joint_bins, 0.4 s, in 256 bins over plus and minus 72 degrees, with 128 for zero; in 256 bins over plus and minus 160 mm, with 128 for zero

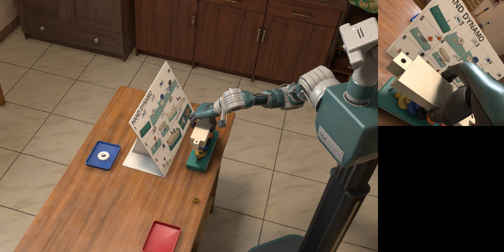R joints -22 36 21 132 11 -91 40, 347 -412 182, -9 -13 -99, 78 -63 1, 55, tips 15 13 125, 24 82 125, 6 82 125, -10 43 56, -22 42 51. Torso joints 804. Base. Camera 969 752 1481, -31 -64 -70, -92 38 6

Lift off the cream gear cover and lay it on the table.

158 122 94 115 111 118 136 106 128 128 128 128 128 128 128 128 128 128 128 128 128 128 128 128 128 128 128
